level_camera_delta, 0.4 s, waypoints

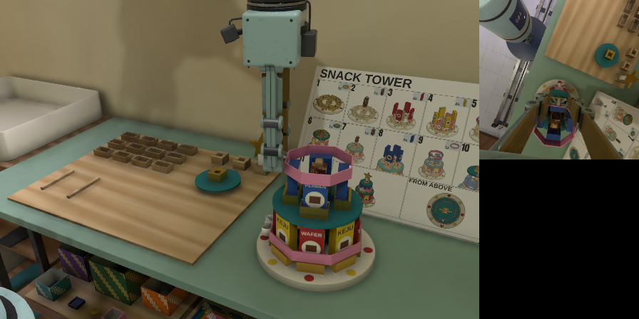R 51 345 710, 0 100 0, 24 0 97, 47. Camera 551, -2 45 89, 100 4 0

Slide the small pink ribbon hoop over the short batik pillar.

R500520500500500501499
